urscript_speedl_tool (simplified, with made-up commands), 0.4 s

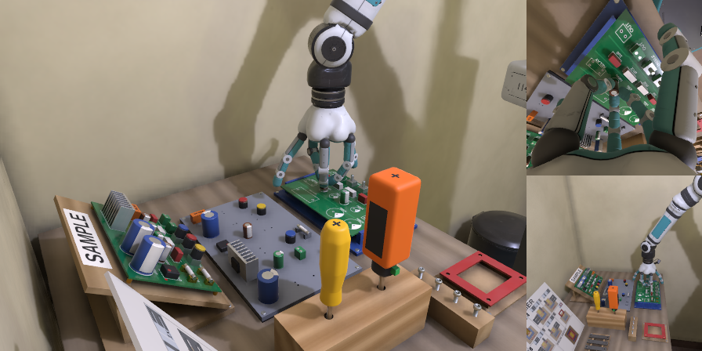R 111 372 718, 0 100 -1, 42 -1 -91, 10, tips 0 -12 146, 89 -29 145, 7 11 145, -8 11 146, -89 -29 145. Base. Camera 420, -1 45 89, 100 3 0

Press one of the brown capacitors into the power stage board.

speedl(in_tool([0.000, -0.001, 0.025, 0.00, 0.00, 0.00]), a=5)
rq_move(255)
set_thumb([0.000, 0.000, 0.000])
set_index([0.000, 0.000, 0.000])
set_middle([0.000, 0.000, 0.000])
set_ring([0.000, 0.000, 0.000])
set_little([0.000, 0.000, 0.000])
set_base([0.000, 0.000, 0.000])
